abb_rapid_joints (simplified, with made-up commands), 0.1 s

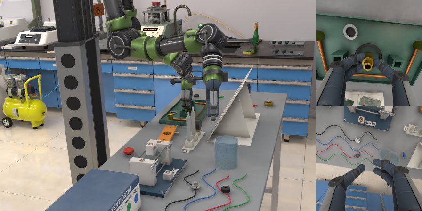R joints 23 9 93 -35 -82 -119, 489 -462 231, 0 0 -100, -9 100 0, 18, tips 0 -18 146, 12 17 147, -12 17 147. L joints -27 -11 83 -39 -86 -67, 341 166 46, 0 1 -100, 19 98 1, 17, tips 0 16 146, 12 -18 147, -12 -17 146. Torso joints 799. Base. Camera 541 -1614 651, -18 93 -32, 98 17 -5
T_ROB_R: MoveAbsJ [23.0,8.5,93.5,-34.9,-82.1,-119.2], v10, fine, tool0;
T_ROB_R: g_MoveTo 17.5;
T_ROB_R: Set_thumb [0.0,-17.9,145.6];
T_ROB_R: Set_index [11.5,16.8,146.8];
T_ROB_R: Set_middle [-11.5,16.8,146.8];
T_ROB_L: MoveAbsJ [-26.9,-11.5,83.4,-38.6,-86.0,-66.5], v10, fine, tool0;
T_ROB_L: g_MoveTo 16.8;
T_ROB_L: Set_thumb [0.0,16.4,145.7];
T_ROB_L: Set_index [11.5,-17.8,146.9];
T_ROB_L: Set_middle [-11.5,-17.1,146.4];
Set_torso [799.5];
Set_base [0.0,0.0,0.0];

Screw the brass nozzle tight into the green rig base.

T_ROB_R: MoveAbsJ [23.1,8.5,93.6,-34.9,-82.1,-119.2], v10, fine, tool0;
T_ROB_R: g_MoveTo 18.1;
T_ROB_R: Set_thumb [0.0,-18.1,145.7];
T_ROB_R: Set_index [11.5,17.1,146.9];
T_ROB_R: Set_middle [-11.5,17.1,147.0];
T_ROB_L: MoveAbsJ [-27.7,-13.1,84.2,-41.0,-79.1,-73.6], v100, fine, tool0;
T_ROB_L: g_MoveTo 1.9;
T_ROB_L: Set_thumb [0.0,10.2,143.6];
T_ROB_L: Set_index [11.5,-12.1,145.1];
T_ROB_L: Set_middle [-11.5,-12.5,144.8];
